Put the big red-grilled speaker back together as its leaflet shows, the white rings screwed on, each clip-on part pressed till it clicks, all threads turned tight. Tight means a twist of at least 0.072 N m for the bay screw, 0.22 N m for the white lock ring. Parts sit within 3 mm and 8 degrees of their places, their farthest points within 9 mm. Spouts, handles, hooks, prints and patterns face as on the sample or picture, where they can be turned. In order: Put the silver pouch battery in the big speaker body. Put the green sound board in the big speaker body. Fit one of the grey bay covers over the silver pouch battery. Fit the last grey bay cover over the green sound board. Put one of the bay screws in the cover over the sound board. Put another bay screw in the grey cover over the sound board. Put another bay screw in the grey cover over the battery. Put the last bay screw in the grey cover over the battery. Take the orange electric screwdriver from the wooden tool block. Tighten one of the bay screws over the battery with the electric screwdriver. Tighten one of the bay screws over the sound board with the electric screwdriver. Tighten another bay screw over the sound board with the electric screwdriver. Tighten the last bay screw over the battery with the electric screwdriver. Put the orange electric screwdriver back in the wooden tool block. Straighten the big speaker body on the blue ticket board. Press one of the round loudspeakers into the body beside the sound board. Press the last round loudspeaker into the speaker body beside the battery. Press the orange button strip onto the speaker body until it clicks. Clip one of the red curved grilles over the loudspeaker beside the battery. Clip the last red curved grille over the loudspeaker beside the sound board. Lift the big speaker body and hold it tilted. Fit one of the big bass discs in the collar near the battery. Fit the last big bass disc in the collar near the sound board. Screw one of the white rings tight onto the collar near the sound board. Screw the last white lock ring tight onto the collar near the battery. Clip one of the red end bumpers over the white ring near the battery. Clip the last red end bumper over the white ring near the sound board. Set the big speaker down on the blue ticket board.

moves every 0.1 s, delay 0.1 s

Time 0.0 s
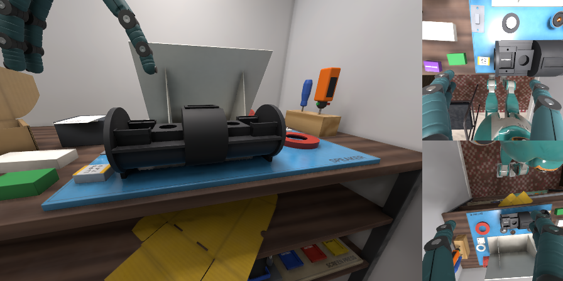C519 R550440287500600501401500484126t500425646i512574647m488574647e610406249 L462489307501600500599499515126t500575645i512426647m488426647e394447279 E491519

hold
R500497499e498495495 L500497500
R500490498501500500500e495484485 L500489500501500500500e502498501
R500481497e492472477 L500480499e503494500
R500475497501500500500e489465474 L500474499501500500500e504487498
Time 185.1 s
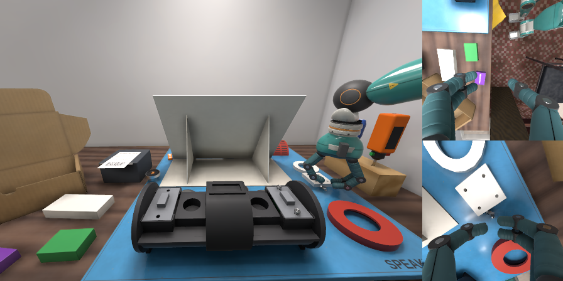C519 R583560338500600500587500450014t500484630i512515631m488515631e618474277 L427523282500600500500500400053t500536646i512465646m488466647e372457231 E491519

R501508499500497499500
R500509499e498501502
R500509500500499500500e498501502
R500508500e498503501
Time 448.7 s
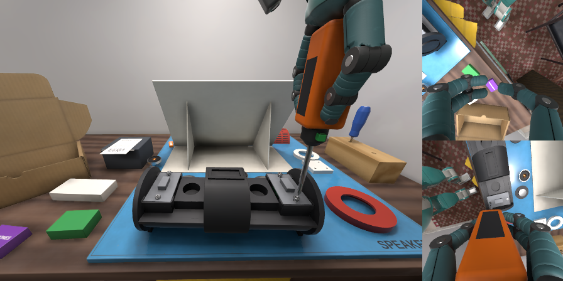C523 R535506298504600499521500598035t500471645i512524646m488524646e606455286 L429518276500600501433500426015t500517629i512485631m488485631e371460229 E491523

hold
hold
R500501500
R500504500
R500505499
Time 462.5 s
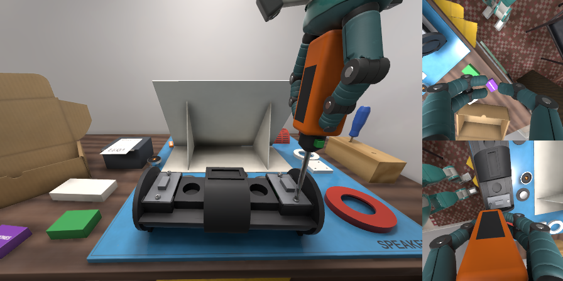C523 R535508298502600499516501599035t500471645i512523646m488524646e607457286 L429518276500600501433500426015t500517629i512485631m488485631e371460229 E491523

R500495500
R500493500
R500494500
hold
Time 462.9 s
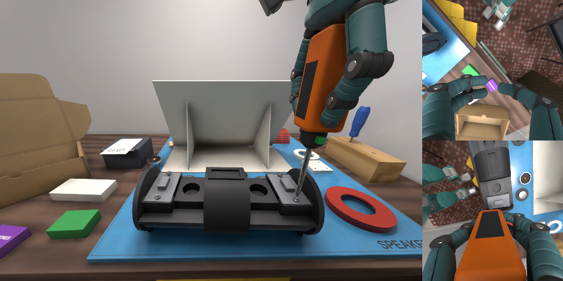C523 R535506298502600500516500599035t500471645i512523646m488524646e607456285 L429518276500600501433500426015t500517629i512485631m488485631e371460229 E491523

hold
hold
R500494500
R500488500
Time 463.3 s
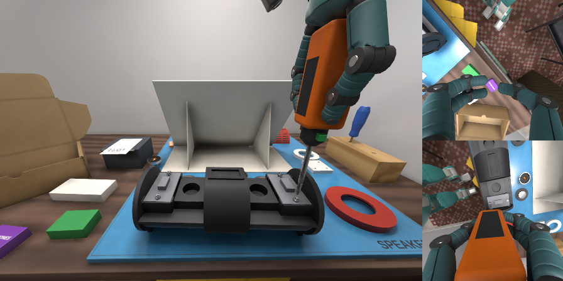C523 R535505298502600500516500599035t500471645i512523646m488524646e607456285 L429518276500600501433500426015t500517629i512485631m488485631e371460229 E491523

R500479501
R500474504
R500480519500500499500
R500492534
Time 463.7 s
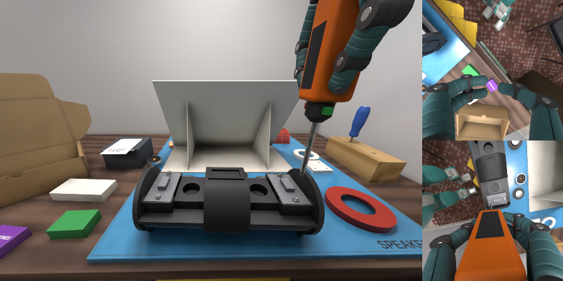C523 R535496302503600500516500599035t500471645i512523646m488524646e605452286 L429518276500600501433500426015t500517629i512485631m488485631e371460229 E491523

R500505535
R500514526
R500515513
R500510504
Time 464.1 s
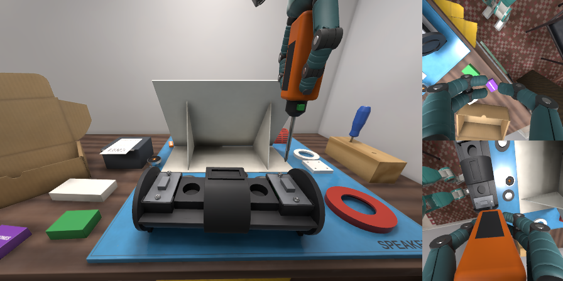C523 R535501314503600499516500599035t500471645i512523646m488524646e602456288 L429518276500600501433500426015t500517629i512485631m488485631e371460229 E491523

R500505500
hold
hold
hold
hold
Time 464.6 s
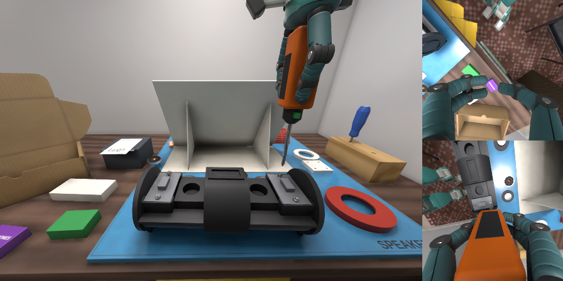C523 R535503314503600500516500599035t500471645i512523646m488524646e603457288 L429518276500600501433500426015t500517629i512485631m488485631e371460229 E491523

hold
R500498500
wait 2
R500501498
R499503496501500501500
R499505495e504499497
R500505496501500501500
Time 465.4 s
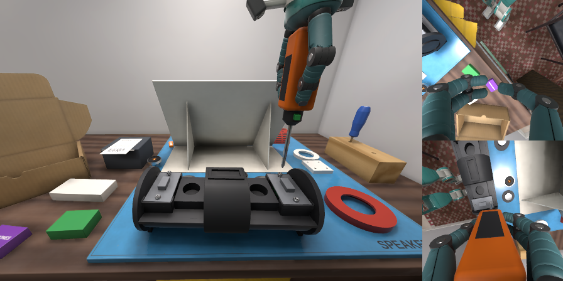C523 R535504313502600501516499599035t500471645i512523646m488524646e604457288 L429518276500600501433500426015t500517629i512485631m488485631e371460229 E491523

R500502497
hold
hold
hold
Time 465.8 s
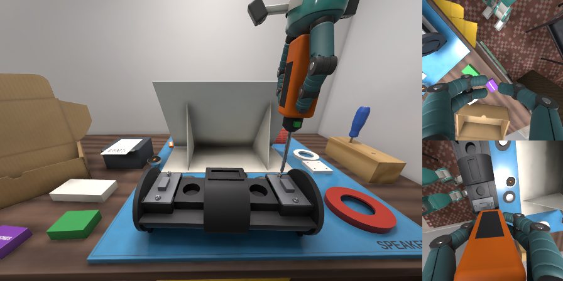C523 R535505312502600501516498599035t500471645i512523646m488524646e604457287 L429518276500600501433500426015t500517629i512485631m488485631e371460229 E491523

R500500503
R500501505
hold
hold
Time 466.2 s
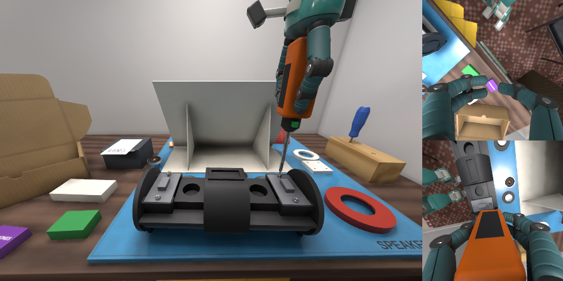C523 R535506313502600501516498599035t500471645i512523646m488524646e604458287 L429518276500600501433500426015t500517629i512485631m488485631e371460229 E491523

hold
R499498497
R499498495500500501500
hold
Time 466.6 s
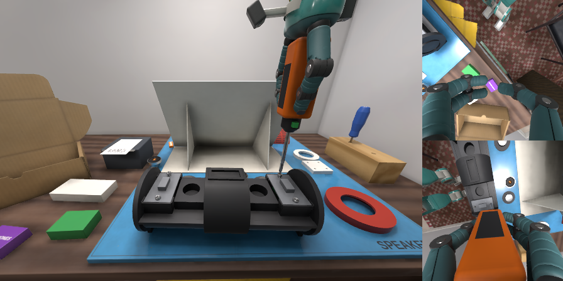C523 R535506312501600501516498599035t500471645i512523646m488524646e604457287 L429518276500600501433500426015t500517629i512485631m488485631e371460229 E491523

hold
hold
R501499502500500499500
R501499504500500498500
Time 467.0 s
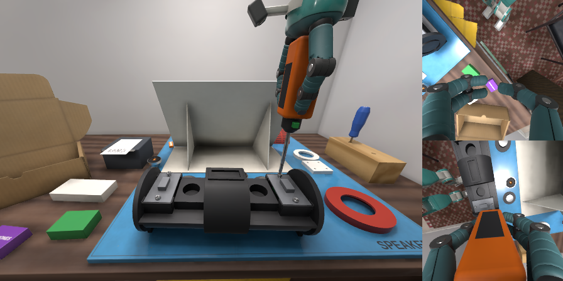C523 R535506312501600501516499599035t500471645i512523646m488524646e604457287 L429518276500600501433500426015t500517629i512485631m488485631e371460229 E491523

hold
hold
hold
R501500500
R501502500
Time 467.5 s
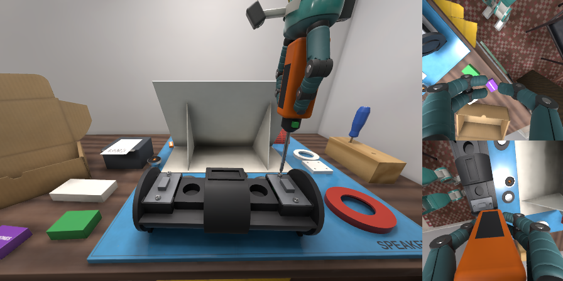C523 R535506313502600501516498599035t500471645i512523646m488524646e604458288 L429518276500600501433500426015t500517629i512485631m488485631e371460229 E491523

R500505500
R500506500
R500507499
R501506500
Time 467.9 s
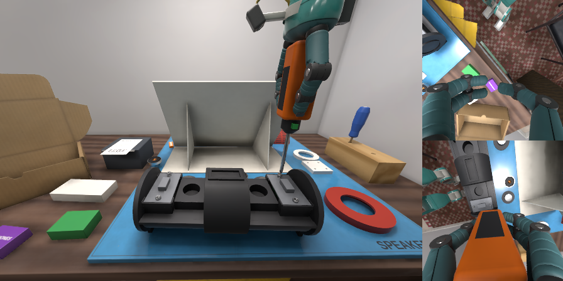C523 R535507313502600502516498599035t500471645i512523646m488524646e604458288 L429518276500600501433500426015t500517629i512485631m488485631e371460229 E491523

hold
hold
R501505500500501500500
hold
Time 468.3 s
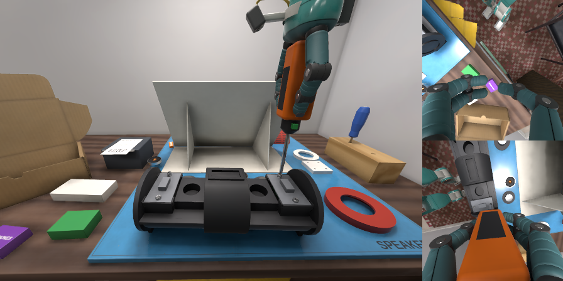C523 R535507313502600501516499599035t500471645i512523646m488524646e604458288 L429518276500600500433500426015t500517629i512485631m488485631e371460229 E491523

hold
R501504499
hold
R501504500
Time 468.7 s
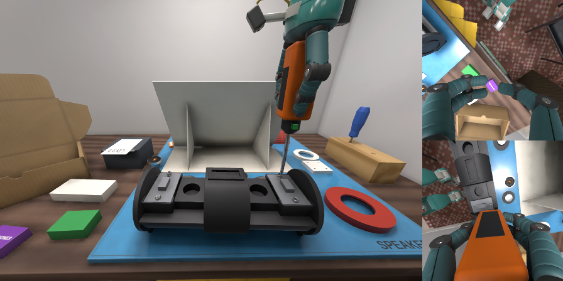C523 R535507313502600501517499599035t500471645i512523646m488524646e604458288 L429518276500600501433500426015t500517629i512485631m488485631e371460229 E491523

R501505501
hold
hold
R500505499
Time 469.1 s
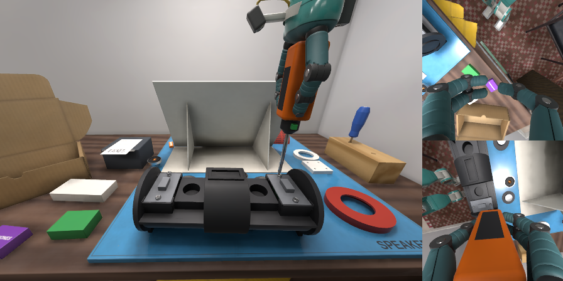C523 R535507313502600501517498599035t500471645i512523646m488524646e604458288 L429518276500600501433500426015t500517629i512485631m488485631e371460229 E491523

hold
hold
hold
R501505500
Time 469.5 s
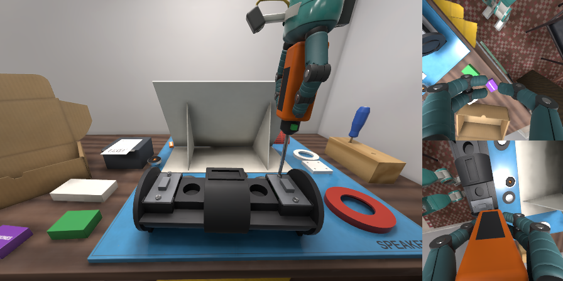C523 R535507313502600501517499599035t500471645i512523646m488524646e604458288 L429518276500600501433500426015t500517629i512485631m488485631e371460229 E491523

hold
hold
R501505500
R501506500500501499500
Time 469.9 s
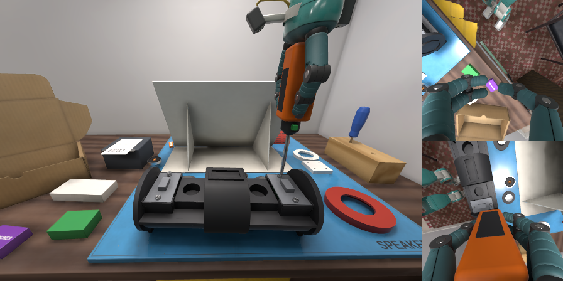C523 R535507313502600501517498599035t500471645i512523646m488524646e604458288 L429518276500600501433500426015t500517629i512485631m488485631e371460229 E491523

hold
R501505500
hold
hold
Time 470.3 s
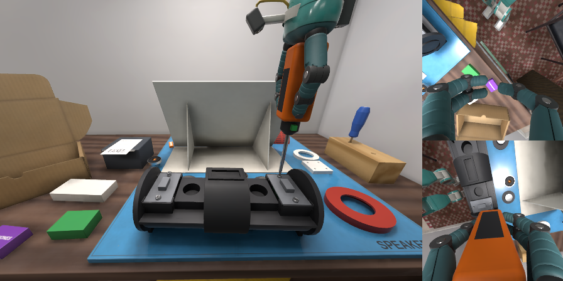C523 R535508313502600502518498598035t500471645i512523646m488524646e604458288 L429518276500600501433500426015t500517629i512485631m488485631e371460229 E491523

hold
R500504500
hold
R501505500
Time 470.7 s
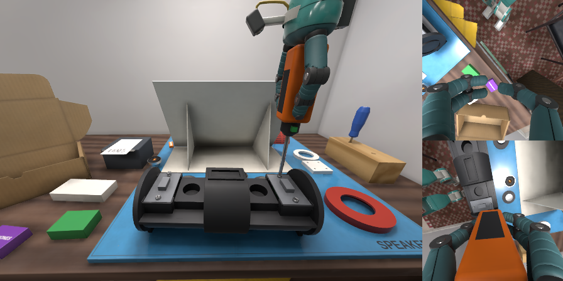C523 R535508313502600501518498598035t500471645i512523646m488524646e604459288 L429518276500600501433500426015t500517629i512485631m488485631e371460229 E491523

hold
R501505500
hold
hold
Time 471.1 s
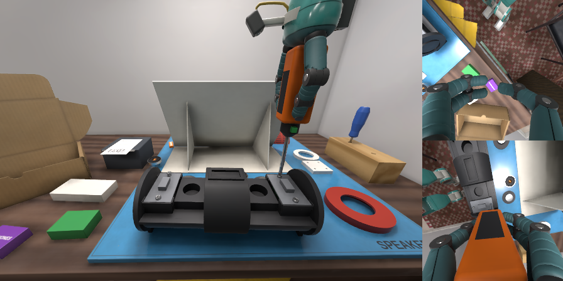C523 R535508313502600501517498598035t500471645i512523646m488524646e604459288 L429518276500600501433500426015t500517629i512485631m488485631e371460229 E491523

hold
R501506500500501500500
hold
R500499501500500500500
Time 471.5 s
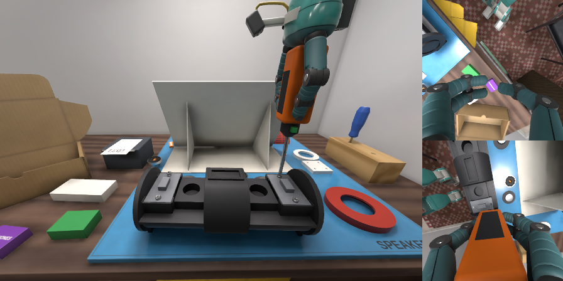C523 R535508313502600501517498598035t500471645i512523646m488524646e604459288 L429518276500600501433500426015t500517629i512485631m488485631e371460229 E491523

R499499501
Ri500476491m500472489
hold
hold
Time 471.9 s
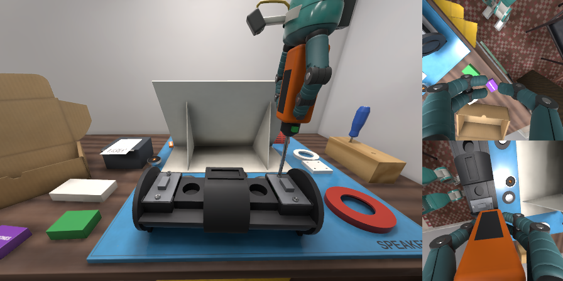C523 R535508313502600501516498599035t500471645i512523646m488524646e604459288 L429518276500600501433500426015t500517629i512485631m488485631e371460229 E491523

R499499500500498500500
R499499500500495500500
R499499501500496500500
hold
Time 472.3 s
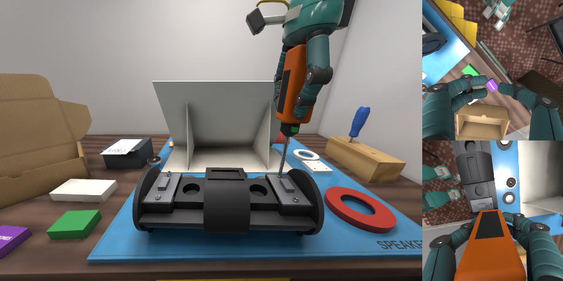C523 R535508313502600501511498599035t500471645i512523646m488524646e604459288 L429518276500600501433500426015t500517629i512485631m488485631e371460229 E491523

R500497500
R501495500
R500493500
R500494500
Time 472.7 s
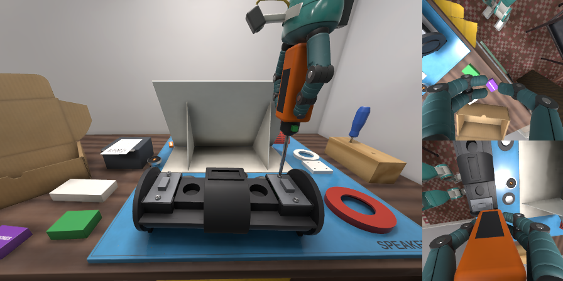C523 R535507313502600501510498599035t500471645i512523646m488524646e604458287 L429518276500600501433500426015t500517629i512485631m488485631e371460229 E491523

hold
hold
hold
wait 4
R500494499
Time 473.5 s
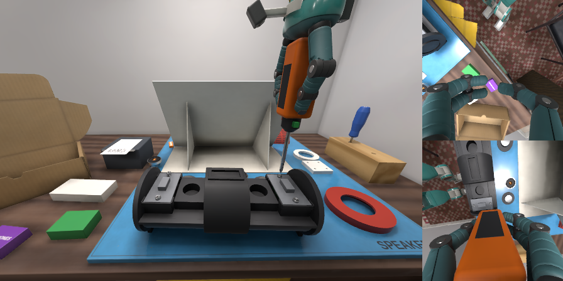C523 R535506313502600501510498599035t500471645i512523646m488524646e604458287 L429518276500600501433500426015t500517629i512485631m488485631e371460229 E491523

R499487499
R498478500
R494474500
R477479500
